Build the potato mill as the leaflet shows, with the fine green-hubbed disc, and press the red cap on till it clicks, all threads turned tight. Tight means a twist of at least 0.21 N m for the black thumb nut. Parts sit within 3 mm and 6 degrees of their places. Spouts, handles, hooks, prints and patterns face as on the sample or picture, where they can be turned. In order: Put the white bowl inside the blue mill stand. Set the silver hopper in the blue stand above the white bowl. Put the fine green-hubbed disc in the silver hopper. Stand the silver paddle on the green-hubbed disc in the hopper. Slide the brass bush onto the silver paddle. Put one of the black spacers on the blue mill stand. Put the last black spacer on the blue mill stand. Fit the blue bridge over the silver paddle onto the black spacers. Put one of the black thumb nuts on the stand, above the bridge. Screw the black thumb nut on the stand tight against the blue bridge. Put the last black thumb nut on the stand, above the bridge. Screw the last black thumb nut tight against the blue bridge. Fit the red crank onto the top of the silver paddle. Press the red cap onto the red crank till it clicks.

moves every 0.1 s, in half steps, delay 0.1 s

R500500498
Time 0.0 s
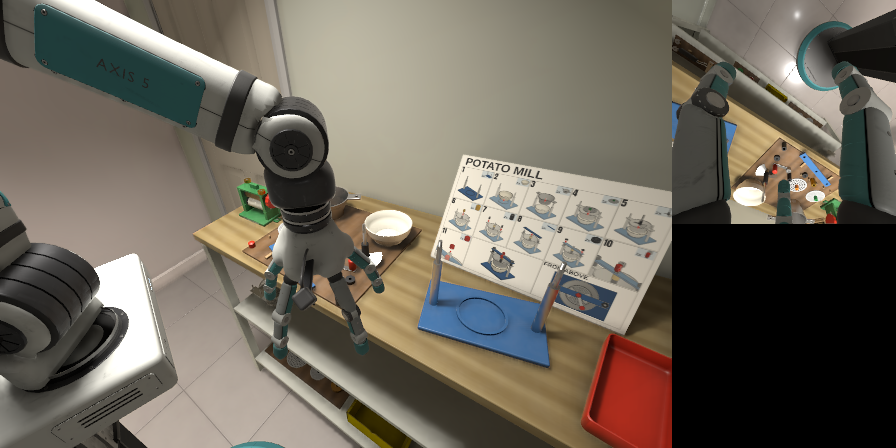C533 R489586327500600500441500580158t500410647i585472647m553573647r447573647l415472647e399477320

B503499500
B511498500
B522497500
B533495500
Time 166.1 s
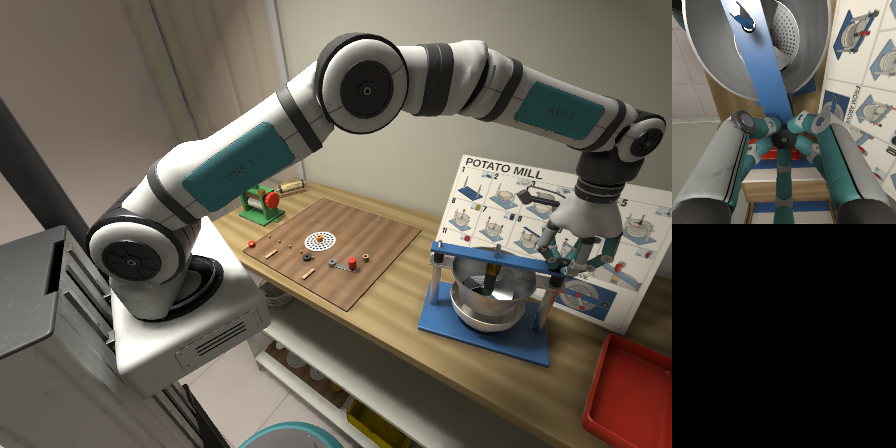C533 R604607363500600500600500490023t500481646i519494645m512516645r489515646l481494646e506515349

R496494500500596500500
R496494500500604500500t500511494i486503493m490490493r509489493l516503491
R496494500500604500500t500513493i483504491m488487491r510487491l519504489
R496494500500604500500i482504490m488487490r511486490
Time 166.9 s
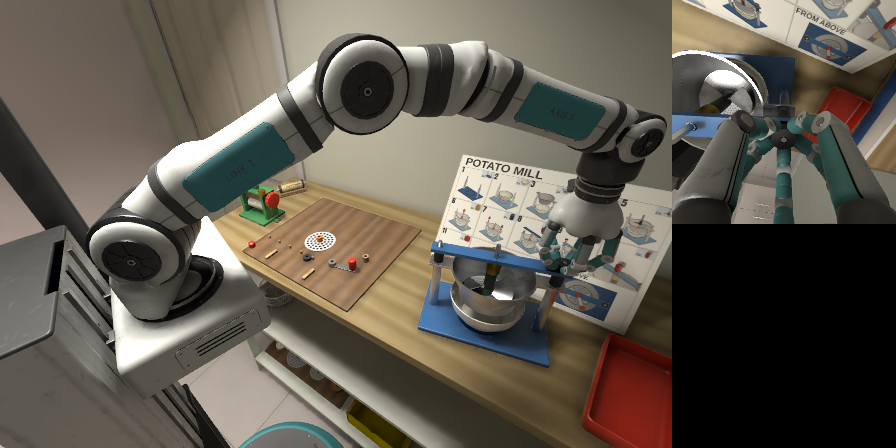C533 R604607363499600500526501403022t500481646i519494645m512515645r489515645l481494646e506515348

hold
R496494500500518498500
R496494500498560500500m491492494
R496494500500592500500
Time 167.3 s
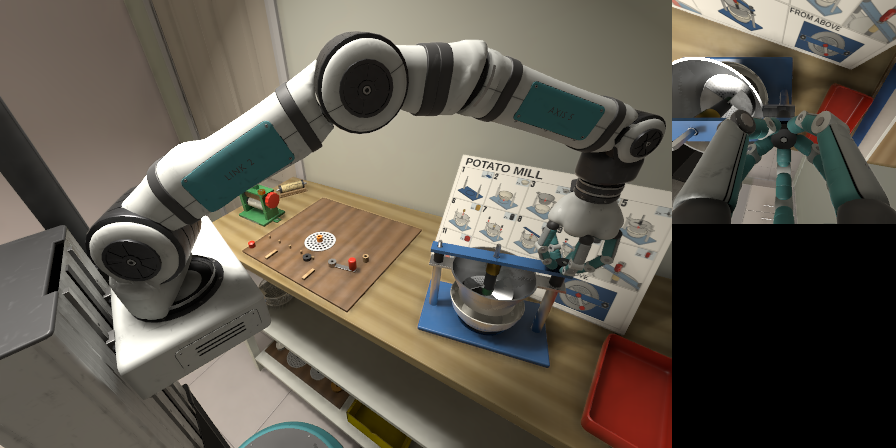C533 R603607363500600500514500401023t500480646i519494646m512516645r489515645l481494646e506514348

R496494500500604500500t500511494i486502492m490490493r508490493l516502491
R496494500500604500500t500513493i483503491m489488491r510487491l519503489
R498494500500604500500t500514492i482504489m488487490r511487490l520504488
R496492500500594500500i482504490
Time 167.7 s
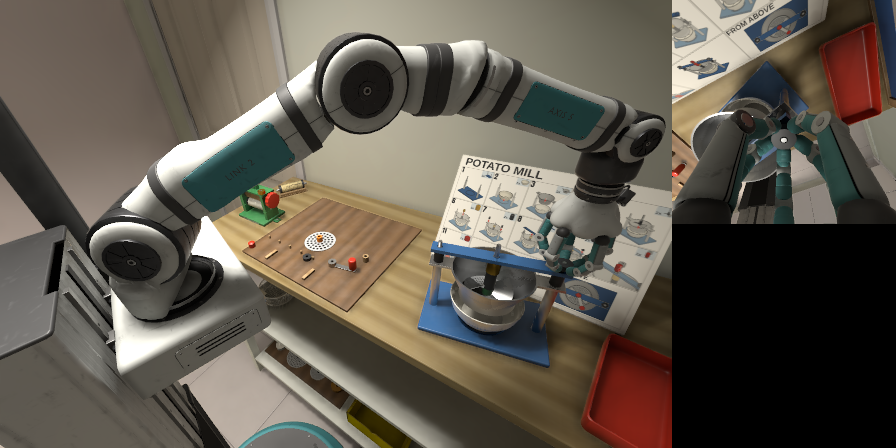C533 R603607363500600500441500419023t500481646i519494645m512516645r489515645l481494646e506515349

R496492500500556500500
Rr511487491
Rt500511494i486502493m490490493r509489493l517503491
Rt500509496i489501495m492492495r507492495l514502493
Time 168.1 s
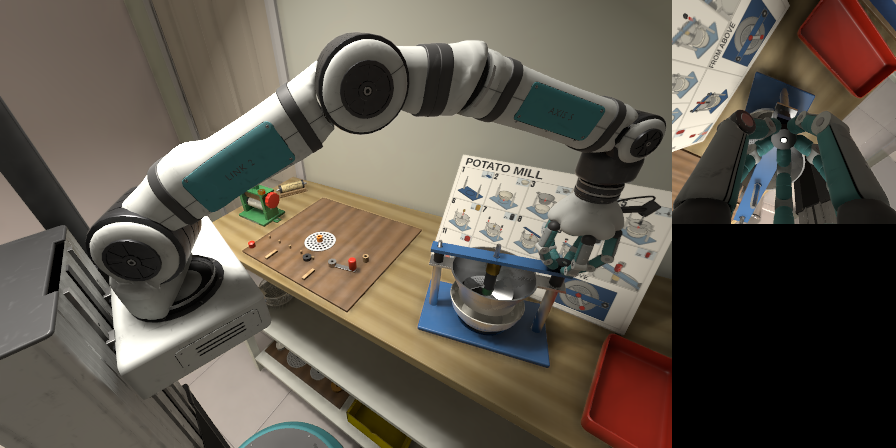C533 R603607363500600500417500444023t500481645i519494645m512516645r489515645l481494646e506515349

Rt500507497i492501496m494495496r505494496l510501495
Rt500502499i497500499m498498499r502498499l503500499
R498492500500492500500t500500499i500500499m500500499r500500499l500500499
R498492500500456500500l500500499
R496492500500418498500t500500499i500500499m500500499r500500499l500500499
R496496500500404498500t500499500i501500500m501501500r500501500l499500500
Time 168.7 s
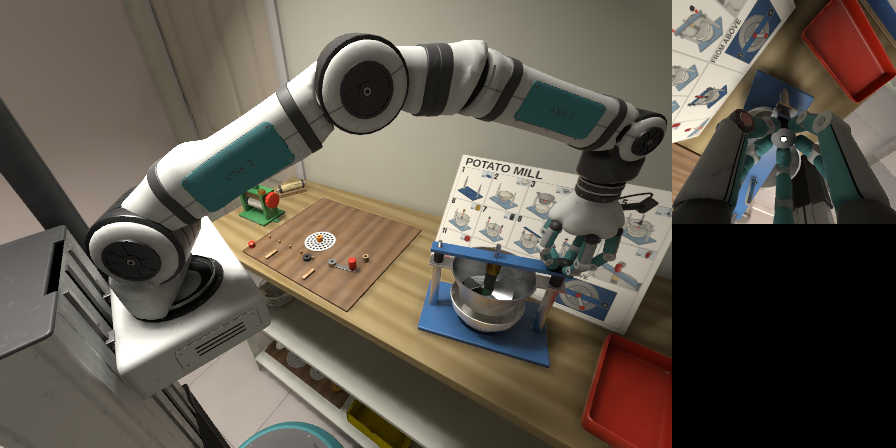C533 R604606363499600500426500433026t500479646i521494646m512517645r487517646l479494646e506515349

R496498500500402500500t500497500i503499500m502503500r499503500l497499500
R496500500500402500500t500494500i505498500m503505501r498505500l495498500
R496500500500402500500t500493500m503504501r497505500
R498498500500402500500t500496501i503498501l496499501
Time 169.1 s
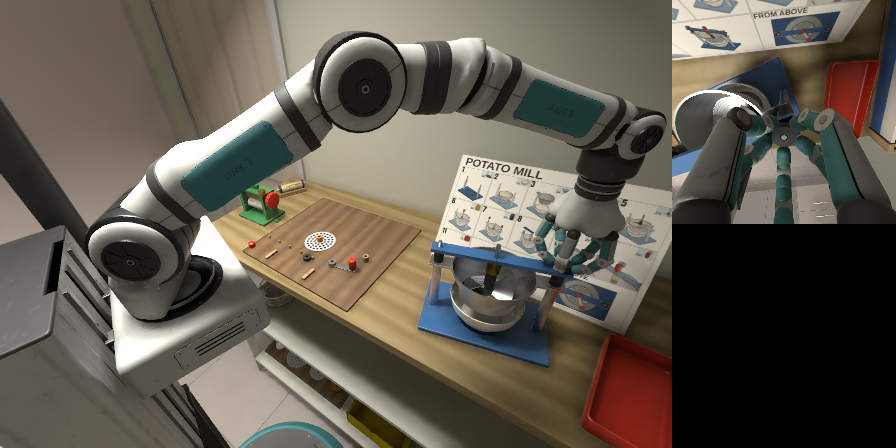C533 R603606363500600500491500400031t500476646i523493645m514519645r486519646l477493646e506514349

R498498500500400500500i502499501m502502501r499502501l498499501
R496498500500400500500
R496498500500402500500
R496498500500402500500
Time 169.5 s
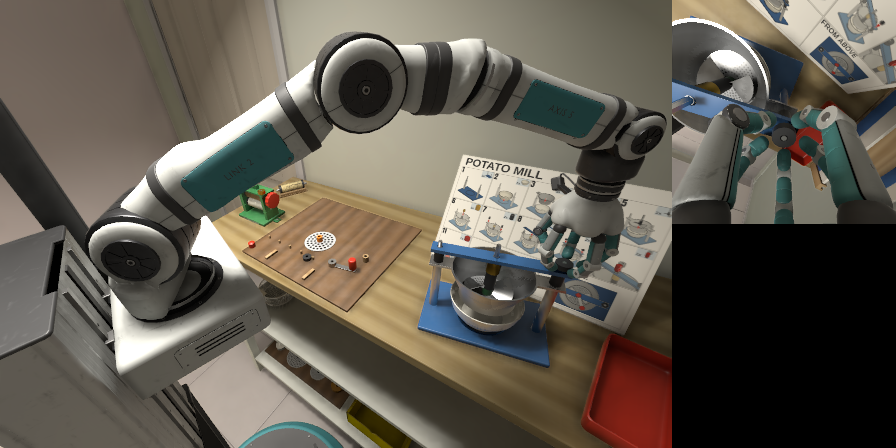C533 R603606363500600500562500421040t500472647i526492646m516522646r484523646l474492647e506514349

R498498500500402500500
R498496500500402500500
R496498498500402500500
R496498498500402500500
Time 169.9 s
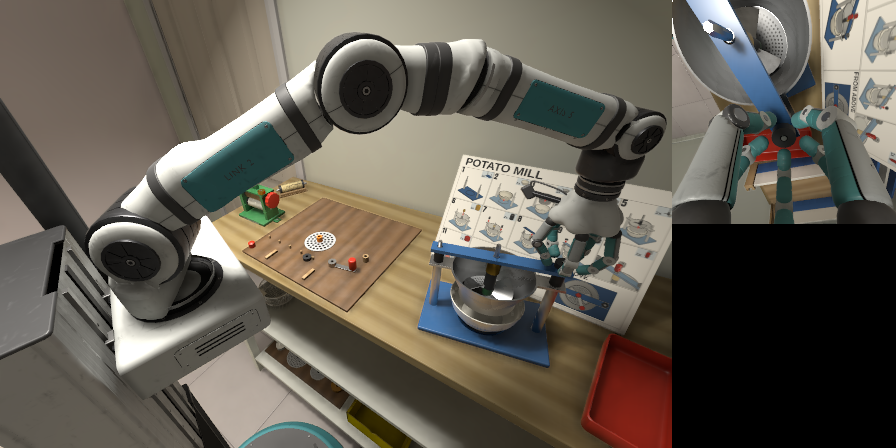C533 R603606363500600500599500484040t500472647i526492646m516522647r484523647l474491647e506515349

R498498500500402500500t500502500i499500500m499498500r501498500l502501500
R498498500500402500500t500505500i496501500m497496500r503496500l505502500
R498498500500412498500t500505500r503496500
R496498500500448498500t500505500i496501500m497496500r503495500l505502500
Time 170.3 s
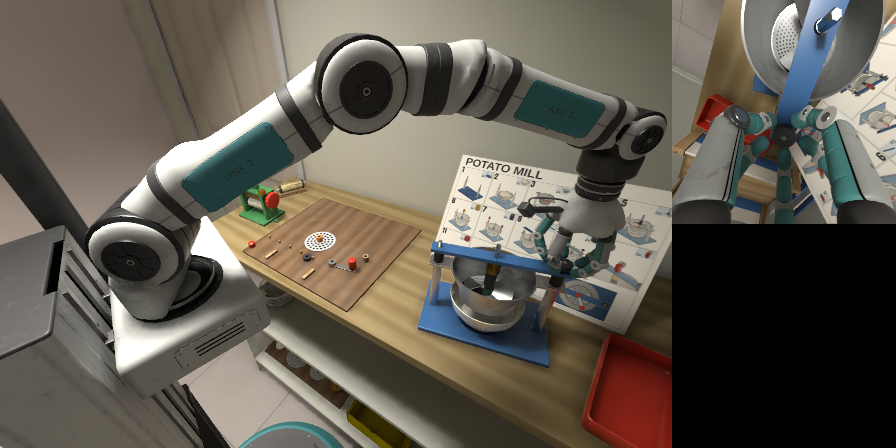C533 R603606363499600500583501555037t500474647i526492646m516521647r485521647l475492647e506515349

R496498500500492500500t500505500i496502500m497496500r503495500l505501500
R496500500500546500500t500504500i496502500l504501500
R496500500500586500500t500501499i499500499m499499499r501498499l502500499
R496498500500602500500t500505497i493502496m494494495r505493495l508503495
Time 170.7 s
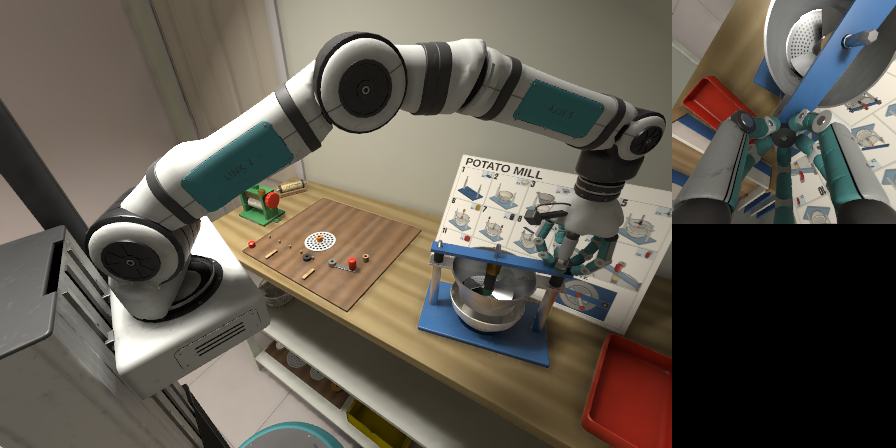C533 R604606363500600500579500562026t500479647i521493647m513517647r488517647l480494647e506514349

R498498500500604500500t500510494i487504492m490488491r509487491l515505491
R498498500500604500500t500514493i482506490m487483488r512483488l520506488
R496496500500602500500t500513493m487484489
R496496500500568500500m487485489
